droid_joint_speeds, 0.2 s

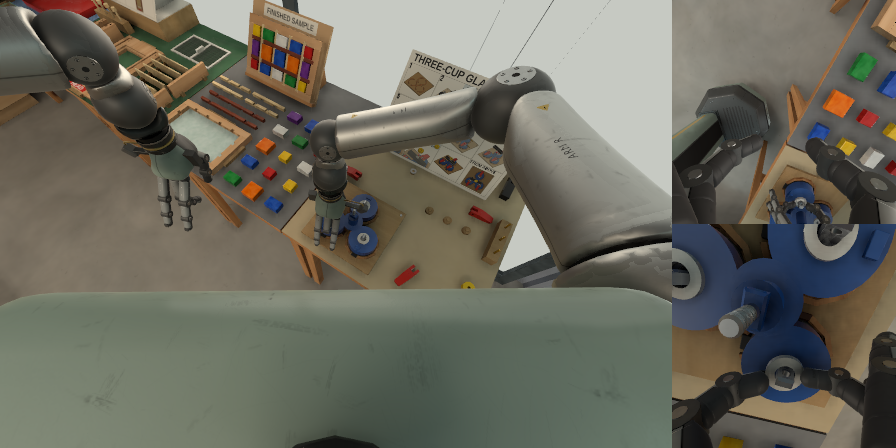R joints 81 7 -110 92 -69 -12 9, 450 10 50, 3 0 -100, -97 25 -3, 25, tips 0 -22 128, 23 86 142, 0 21 131, -23 82 143. L joints 118 58 -126 121 -73 7 -43, 447 311 223, 0 0 -100, 97 -22 1, 39, tips 0 29 145, 23 -102 129, 0 -27 146, -23 -102 129. Torso joints 877. Base. Camera 117 2 722, 42 -1 -91, -1 -100 0

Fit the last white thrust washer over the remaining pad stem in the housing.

[-0.04, -0.01, -0.02, -0.04, 0.04, -0.02, -0.03, 0.92, 0.000, 0.000, 0.000, 0.000, 0.000, 0.000, 0.000, 0.000, 0.000, 0.000, 0.000, 0.000, 0.00, 0.00, 0.00, 0.00, 0.00, 0.00, 0.00, 0.69, 0.000, 0.000, 0.000, 0.000, 0.000, 0.000, 0.000, 0.000, 0.000, 0.000, 0.000, 0.000, 0.000, 0.000, 0.000, 0.00]
